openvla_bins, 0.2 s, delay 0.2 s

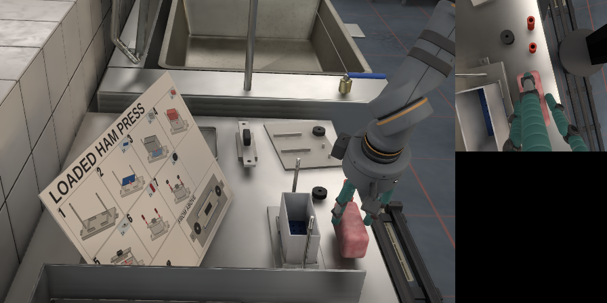R 237 114 1014, -5 60 80, 86 -37 34, 54. Base. Camera 706, 5 -84 -54

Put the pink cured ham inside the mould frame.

114 104 109 128 128 128 101 128 128 128
